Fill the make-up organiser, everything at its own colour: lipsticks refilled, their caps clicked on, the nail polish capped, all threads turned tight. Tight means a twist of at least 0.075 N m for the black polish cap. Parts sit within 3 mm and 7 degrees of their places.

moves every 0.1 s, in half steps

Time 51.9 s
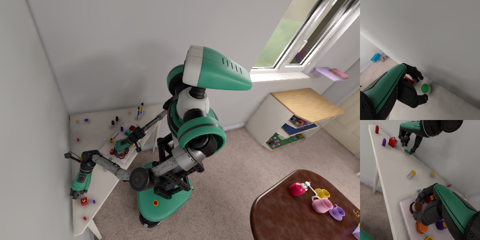C545 R455746391498600500405498468025t515526625i524566626m507567626r490541564l478539557e525698472 L414748333485599501511501599041t514481625i524426626m506425625r490460566l479461560e497674323

R502508500
hold
hold
R500500500t500503500i500498500r500500499
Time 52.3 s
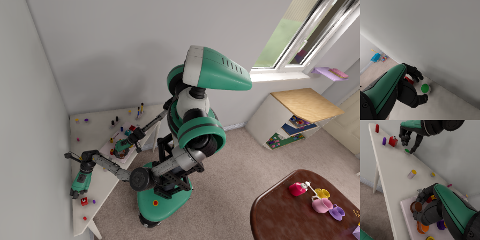C545 R455747391498600500405498468025t515526625i524566626m507567626r490541564l478539557e526698472 L414748333485599501511501599041t514481625i524426626m506425625r490460566l479461560e497674323

R500498500t500501500i500499500r500500499 L498500500
Rt500499500i500501500m500501500r500500501 L498506502
Rt500499500i500502500m500502500r500500501 L498514502
Rt500498500i500502500m500503500 L500518502
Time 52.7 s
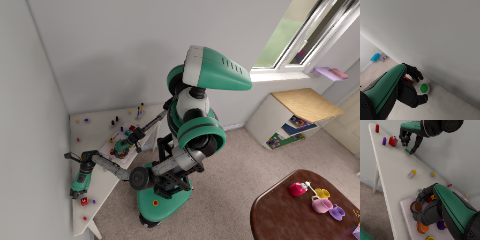C545 R455747391498600500405498468027t514525625i524567626m507567626r491540564l478539557e526698472 L413750333485599501511501599041t514481625i524426626m506425625r490460566l479461560e496674324

R500496500t500501500i500499500m500499500 L500516500t501494500i500503500m500502500
R500482500t500497500i500503500m500502500l500500501 L500512500t501492500i500506500m500505500
R495464503t501494500i500507500m500506500r500500501 L500508500
R480444516500504500500l500500502 L500504500t500494500i500506500m500505500
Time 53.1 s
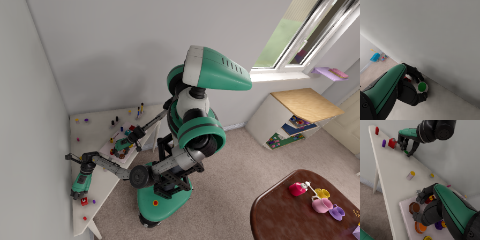C545 R455744391498600500405498468032t514523625i524570626m507570626r491540565l478539558e525698472 L413752333486599501511501599030t515475625i524430626m506429625r490460566l479461560e496675326

R460436534500508500500i500505499 Lt500494500i500506500m500505500
R440444551500512500500t500499499 Li500506499m500505500
R426458560500514500500e463490521 Lt500500499i500500499m500505500
R418472567500516500500r500500501 Lt500496499i499503499m501500500
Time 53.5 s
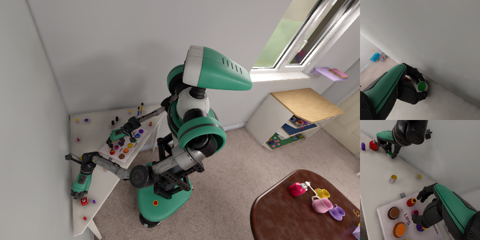C545 R443732401498600500403498475041t515519624i524575625m507575626r491540565l478539559e520696475 L413753333485599501511501599025t515473625i525433626m506433625r490460566l479461560e496675326

R418484570500516498500 L500498500t500494499r500500499l500500499
R418492570498516498500 L502484502i499504500
R418496569498516500500 L506466509500504500500t501495499r500500498l500500498e501490476
R418498569500516502500 L517450528498514498500m499502499e508492463
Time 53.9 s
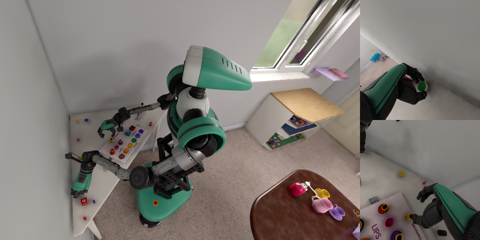C545 R426730416499600499401499487041t515519624i524575625m507575626r491540566l478539559e513694478 L414749334485599501512501599025t514472625i524433626m507432626r490460565l478461559e496674324

R418500570500516502500 L530444551498524498500e515496460
R418500570500516500500 L541454568498532498500
R418498570500516500500 L545466577498536498500
R418498570500516500500 L548480582499536496500
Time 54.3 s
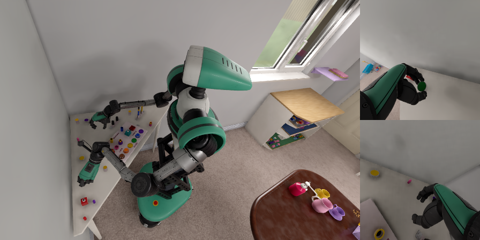C545 R409730430499600499400499498041t515519624i524575625m507575626r491540566l478539559e505691479 L422740347487599502533502594024t515472625i524433626m506433625r490460564l478461558e500674316

R418500570500516500500 L549486580499536496500
R418504569500514502500 L549494580500538498500
R418510569500516502500 L547498579500538498500e504504499
R420520567500516500500 L547500579500536498500e499502504
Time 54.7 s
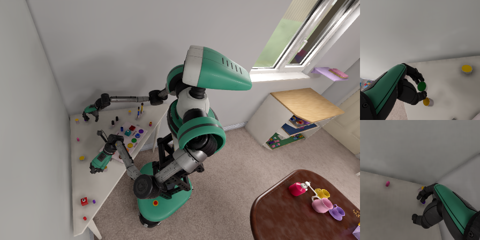C545 R391731445499600498400500509041t515519624i524575625m507575626r491540566l478539559e495687477 L432738364490599505557502582024t515472625i524433626m506433625r490460564l478461558e502676316

R423532563502514500500 L547498579500536498500
R433548555502512500500 L547500579500536498500
R448560542502510502500 L546500581502536498500
R470556524502506502500 L546500581502536500500
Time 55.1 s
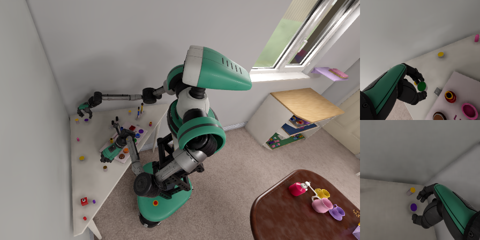C545 R377741457500600498402501518041t515519624i524575625m507575626r491540566l478539559e484681471 L442738381493599508576501565024t515472625i524433626m506433625r490460564l478461558e502677318

R490544510 L549498580502538500500e494504517
R500524502 L549498580502538500500e492502519
L547500577502536500500e493504523
L547500579502536498500e495506525
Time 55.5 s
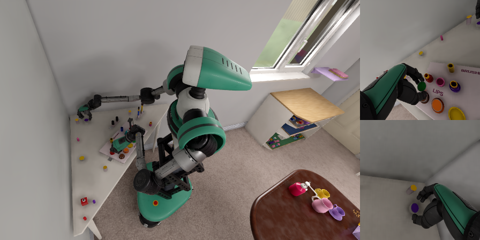C545 R375747458500600499402500519041t515519624i524575625m507575626r491540566l478539559e482680469 L452738398495599510591501542024t515472625i524433626m506433625r490460564l478461558e501678322

L547502579502536498500e494504527
L547506579502536500500e493506531
L547510579504536503500e495506532
L545516577504536501500e497508534
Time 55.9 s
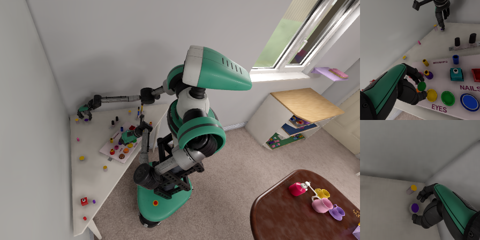C545 R375747458499600499402500519041t515519624i524575625m507575626r491540566l478539559e482680469 L463739415497599512599500516024t515472625i524433626m506433625r490460564l478461558e500680329

L542522570502534500500e499508533
L530530549502524500500e502508527
L519532528502512500500e505508517
L506522509502504500500
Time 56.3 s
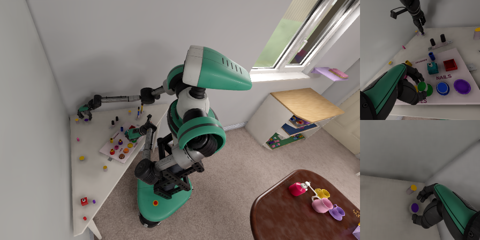C545 R375747458499600499402500519041t515519624i524575625m507575626r491540566l478539559e482680469 L469745426499599514600501498024t515472625i524433626m506433625r490460564l478461558e500681335

L502512502
hold
hold
hold
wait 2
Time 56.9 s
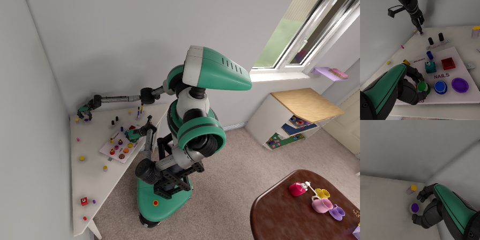C545 R375747458499600499402500519041t515519624i524575625m507575626r491540566l478539559e482680469 L470747426499599514600501498024t515472625i524433626m506433625r490460564l478461558e501682335

L500500498502500500500
L502500498506500501500
L504502499506500499500
L504506499
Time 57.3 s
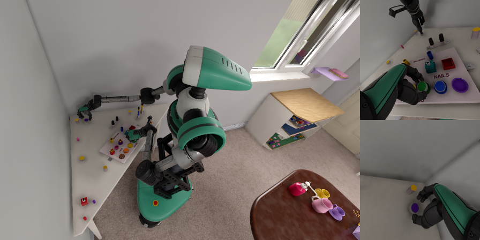C545 R375747458499600499402500519041t515519624i524575625m507575626r491540566l478539559e482680469 L470747426499599517600501498024t515472625i524433626m506433625r490460564l478461558e501682334

L500510498502500500500
L500510500
L500506500
hold
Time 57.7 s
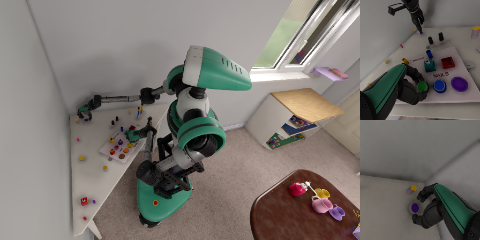C545 R375747458499600499402500519041t515519624i524575625m507575626r491540566l478539559e482680469 L470749426499598518600501498024t515472625i524433626m506433625r490460564l478461558e502683334

hold
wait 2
R500506500 L500498500t500497499i500502499m500501500
R500514498 Lt500499500i500501500m500501500
R500518498 L500498500t500501500i500499500m500499500
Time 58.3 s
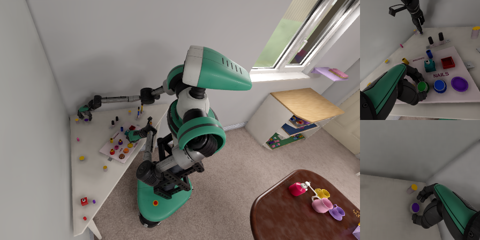C545 R375748458499600499402500519041t515519624i524575625m507575626r491540566l478539559e481680468 L470749426499598518600501498025t515473625i524433626m506433625r490460564l478461558e502683334

R500516500t500502500i500498500m500496499 Lt500502500i500498500m500498500
R500512500t500504500i500496500m500494499 Lt500502500i500497500m500497500
R500508500 L500496500t500499500i499500500m500499500
R500504500t500504500i500496500m500495500 L500482500t500504500i500497500m500496500r500500501l500500501
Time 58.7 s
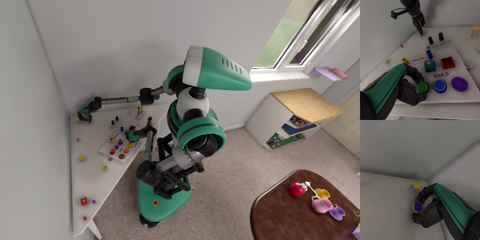C545 R375751458499600499402500519034t515522624i524572625m507570625r491540566l478539559e480679467 L470748426499598518600501498029t514475625i524430626m506430625r490460564l478461558e502683334

Rt500503500i500496500m500496500 L495464497t501507500i500494500m500493500r500500502
Rt500503500i500496500m500496500 L473452482498502500500m500494500l501500502
Rt500503500i500496500m500496500 L448448466496504501500i500497499m500498500e472464469
Rt500504500i500496500m500496500 L426458454494506501500t500501499e469458463
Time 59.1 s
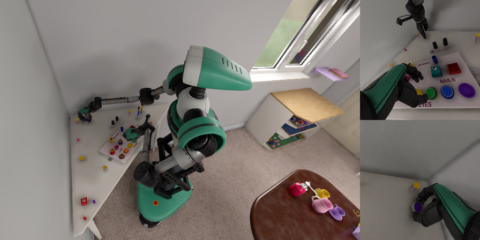C545 R375751458499600499402500519027t515525624i524567625m507566625r491540566l478539559e480679467 L465740423499599516600502497041t515481625i524425626m506424625r490460566l479461559e499679330

R500496500t500499500i500496500m500501500 L415470447494506501500e473460462
R504482499i500496500 L412484445494506501500e479464465
R510462500t500503499i499500500m499498499r500500499 L410490444494506501500e482464470
R531442498i500501500l501500499 L410494444494506501500e485466476
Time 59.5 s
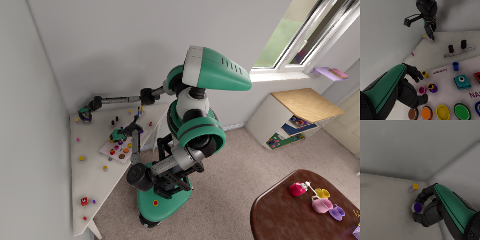C545 R376747458499600499402499519027t515523624i524564625m507566625r491540566l478539559e483681469 L446735411499599512600502492040t515481624i524426625m506425625r490460566l479461560e494671323

R558432496r500500498 L410496442494506501500e486468481
R585440493t500503500m500499500l501500498 L412498445494506501500e486472487
R600454492 L410500442494506501500e485474493
R608472492498500498500r499500499l500500499 L410502442494506501500e484476499
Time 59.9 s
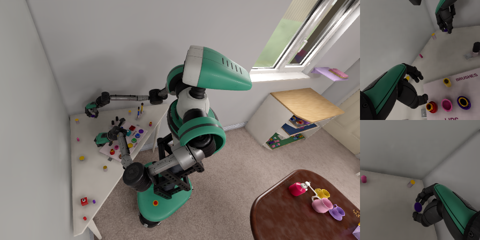C545 R392735457498600499402499519026t515525624i524566625m506565625r491540564l479539558e498687480 L427735399500600507599501487040t515481624i524426625m506425625r490460566l479461560e490664320

R610484491m500498500e585514551 L410504442494506501500e485478505
R612494491e586506547 L412512445494506501500e485482515
R614498491 L413522447496506501500e484488527
R614502491 L424536453496506501500
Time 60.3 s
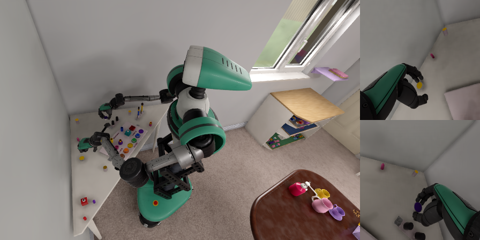C545 R415733455499600499402499519026t515525624i524566625m506565626r490540564l479539557e517689490 L408738387500600502599500483040t515481624i524426625m506425625r490460566l479461560e487660323

R615502489 L437546460496504501500
R614502491 L463548474
R614502491 L484540488498502502500
R614502491 L498524500
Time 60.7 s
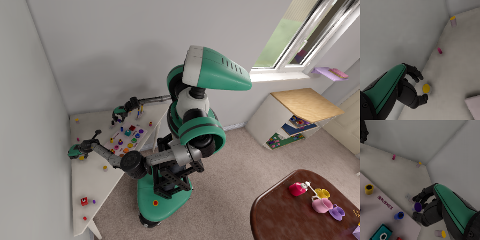C545 R436733453499600499402499520026t515525624i524566625m506565626r490540564l479539557e536687496 L398746381500600500598500481040t515481624i524426625m506425625r490460566l479461560e486663332

R614504491 L502508502500500502500
R612510491e588460517
R611518489e587456512
R604528489e583456503
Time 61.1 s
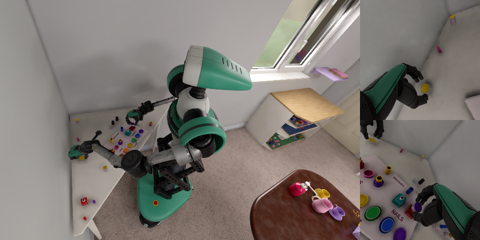C545 R463735451499600499402499520026t515525624i524566625m506565626r490540564l479539557e555679499 L398748381499600500598501480040t515481624i524426625m506425625r490460566l479461560e486663333

R593538493e573460495
R564544495e547476491
R533546497e522494490
R513532499e508504491
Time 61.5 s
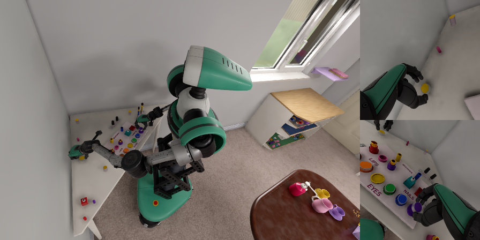C545 R476742450499600499402499520026t515525624i524566625m506565626r490540564l479539557e566673498 L398748381499600500598501480040t515481624i524426625m506425625r490460566l479461560e486663333

R502512500e501502496
R500502500e498502500
Re498500500
R500500500
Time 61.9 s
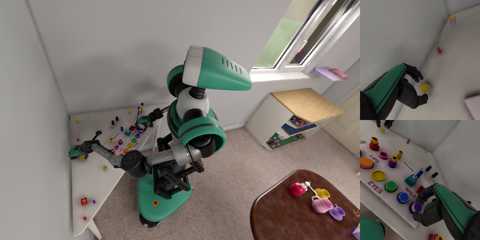C545 R477745450499600499402500520026t515525624i524566625m506565626r490540564l479539557e567674497 L398748381499600500598501480040t515481624i524426625m506425625r490460566l479461560e486663333

hold
hold
hold
hold
R500500500504500503500
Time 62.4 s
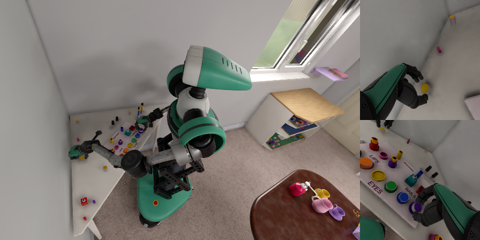C545 R477745450499600499402500520026t515525624i524566625m506565626r490540564l479539557e567674497 L398748381499600500598501480040t515481624i524426625m506425625r490460566l479461560e486663333

R500502498509500504500
R500506498509500504500
R500510498
R500512498
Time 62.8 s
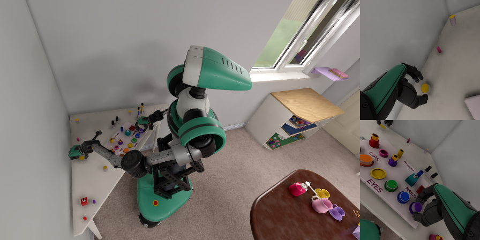C545 R477747450497600504402496520026t515525624i524566625m506565626r490540564l479539557e567675495 L398748381499600500598501480040t515481624i524426625m506425625r490460566l479461560e486663333

R500510500
hold
hold
R500498500 L500508500
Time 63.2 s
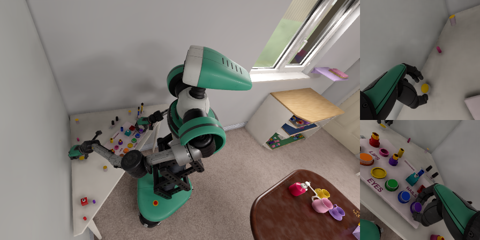C545 R477748450497600504402496520025t515525624i524566625m506565626r490540564l479539557e567676494 L398748381499600500598501480040t515481624i524426625m506425625r490460566l479461560e486663333

Rt500501500m500499500 L500514500
Rt500499500i500501500m500501500 L500518500
L500516500t500498500i500502500m500503500
Rt500498500i500502500m500502500 L500514500t500496500i500504500m500505500
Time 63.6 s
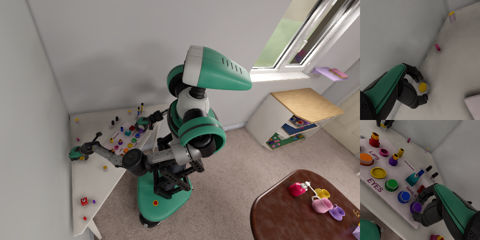C545 R477748450497600504402496520028t515524625i524567625m506566626r490540564l479539557e567676494 L398752381499600500598501480039t515480624i524426625m506427625r490460566l479461560e486665335

R500496500t500497500i500503500m500503500 L500510500t500496500
R502480500t500495500i500506500m500506500 L500504500t500496500i500504500m501505500
R504466503500496500500t500499500i500502500m500504500r500500501l500500501 Lt500497500i500504500m501505500
R506464509500484500500i500502500r500500502l500500502 Lt500497500m500505500
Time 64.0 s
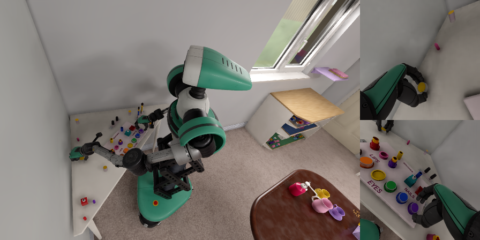C545 R477743450497600504402496518035t515521625i524571625m506571626r490540564l479539558e568674496 L398753381499600500598501480029t515476624i524432625m507433625r490460566l479461560e486665337

R509472514500470498500 Lt500497500i500504500m500505500
R513480517498464498500e470436573 Lt500496500i500504500m500505500
R512484519498462498500 L500496500t500501500m500500499
R512488519498462498500 L502482500i500504500m500499499
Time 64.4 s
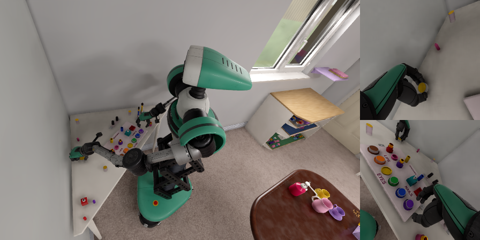C545 R480739454497600503400498491035t515522625i524572626m506571626r490540566l478539559e563662510 L398752381499600500598501480026t515476625i524435625m507435625r490460566l479461560e486665336

R513492517500462498500 L507466504500502500500t500498499i500499500m500502499
R511494515500466498500e476446536 L520454510500504500500t500495499i500499500m500503500r500500499l500500499
R512496513498470498500e535480491 L533450517500508500500e499476447
R511496515498472498500e587514447 L544448522500510500500r500500498l500499498
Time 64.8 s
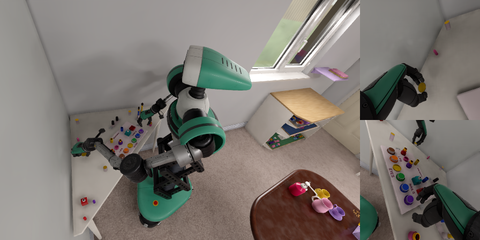C545 R482738457499600502405499467035t515522625i524572626m506571626r490540566l478539559e561651516 L403743384499600500597501477025t515475624i524434625m507435626r490460565l479461559e486662327

R511496517498470500500e592526432 L563454530500514498500t500497500
R513496515500466500500e567520443 L578462539500518498500
R513498517500464500500e541512462 L587474545500520498500
R513498517498462500500e519506477 L592482548500522500500
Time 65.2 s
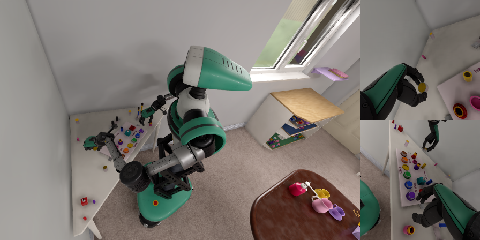C545 R484737460498600502414499448035t515522625i524572626m506571626r490540566l478539559e575655504 L417736391499600500594501466025t515475624i524434625m507435626r490460564l479460558e488659318

R512500519498460500500e506502493 L596494549500522498500
R513498517498460500500e495498505 L598498551500522498500
R513498517498460500500e492498509 L598502549498522498500
R513500517498460498500e491506504 L598504551500522500500
